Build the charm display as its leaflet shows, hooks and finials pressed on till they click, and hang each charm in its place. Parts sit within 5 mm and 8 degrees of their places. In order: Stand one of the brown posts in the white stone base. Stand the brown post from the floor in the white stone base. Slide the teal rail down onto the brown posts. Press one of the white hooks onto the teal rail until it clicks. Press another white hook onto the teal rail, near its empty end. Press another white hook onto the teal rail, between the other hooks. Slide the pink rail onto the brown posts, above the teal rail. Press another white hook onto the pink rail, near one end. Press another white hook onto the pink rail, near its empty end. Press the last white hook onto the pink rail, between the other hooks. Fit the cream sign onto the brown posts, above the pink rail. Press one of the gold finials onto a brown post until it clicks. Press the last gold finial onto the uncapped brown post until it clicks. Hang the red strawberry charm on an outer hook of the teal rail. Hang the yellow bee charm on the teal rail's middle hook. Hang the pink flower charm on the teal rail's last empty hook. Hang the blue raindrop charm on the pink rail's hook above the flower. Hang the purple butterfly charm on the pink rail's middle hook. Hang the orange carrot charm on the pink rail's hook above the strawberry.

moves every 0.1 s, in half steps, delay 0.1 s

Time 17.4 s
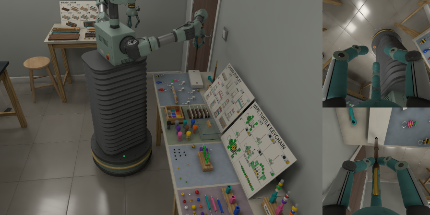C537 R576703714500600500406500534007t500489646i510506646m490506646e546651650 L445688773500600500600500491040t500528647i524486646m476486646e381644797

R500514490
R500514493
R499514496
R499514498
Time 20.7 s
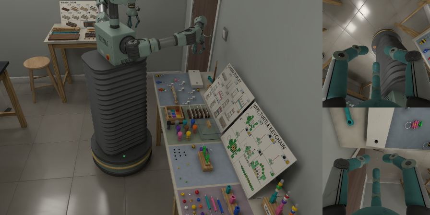C537 R576715713500600501406499534032t500476647i521512647m479512647e549658647 L445688773500600500600500491040t500528647i524486646m476486646e381644797

R499416498
R498408497
R498408494
R500412487
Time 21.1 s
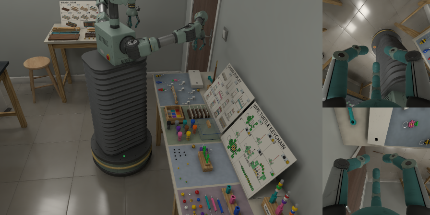C537 R576702713500600501406499534032t500476647i521512647m479512647e546649649 L445688773500600500600500491040t500528647i524486646m476486646e381644797

R508416471
R517420450
R528422424
R535428404500502500500
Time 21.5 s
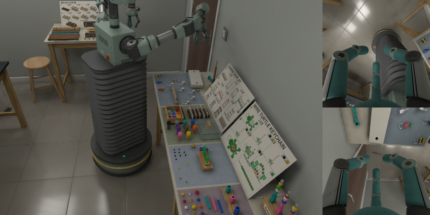C537 R578688709500600501406500534032t500476647i521512647m479512647e545641645 L445688773500600500600500491040t500528647i524486646m476486646e381644797

R540438390500506500500
R544450385500510500500
R546464381500512500500
R546476378500514500500
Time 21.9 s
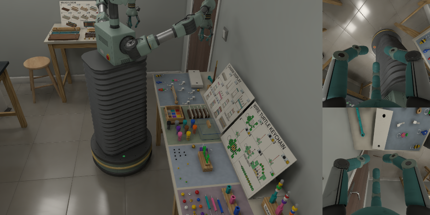C537 R585678691500600501407499537032t500476647i521512647m479512647e545635633 L445688773500600500600500491040t500528647i524486646m476486646e381644797

R546492375497514500500
R546506375497514500500
R546522378497512500500e509526436
R544536382500510500500
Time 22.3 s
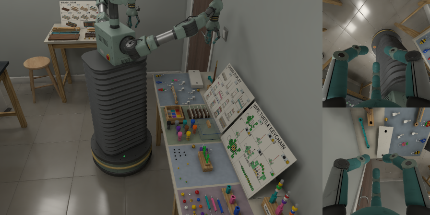C537 R594677671500600501411500545032t500476647i521512647m479512647e546636620 L445688773500600500600500491040t500528647i524486646m476486646e381644797

R541552392500506500500
R537562400
R530564423
R518558447
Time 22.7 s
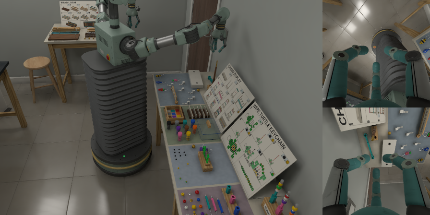C537 R602686653500600501412500548032t500476647i521512647m479512647e547643609 L445688773500600500600500491040t500528647i524486646m476486646e381644797

R507538472
hold
R498502497
hold
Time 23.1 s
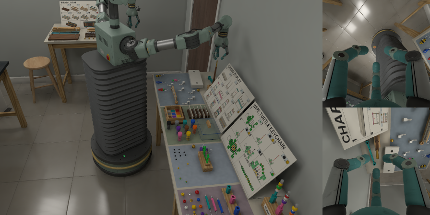C537 R604693648500600500412500548032t500476647i521512647m479512647e548646606 L445688773500600500600500491040t500528647i524486646m476486646e381644797

hold
hold
hold
R496498501
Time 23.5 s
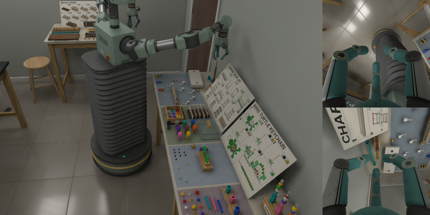C537 R604693648500600500412500548032t500476647i521512647m479512647e548646606 L445688773500600500600500491040t500528647i524486646m476486646e381644797

hold
hold
hold
hold
